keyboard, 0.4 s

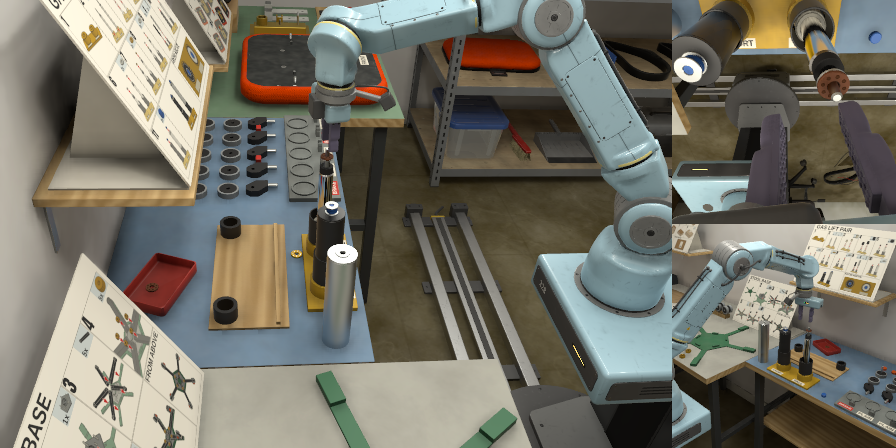R 26 565 1005, 0 100 0, -29 0 96, 33. Camera 848, 3 59 80, 100 -6 0

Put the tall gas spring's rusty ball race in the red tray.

> a3 f35 w19
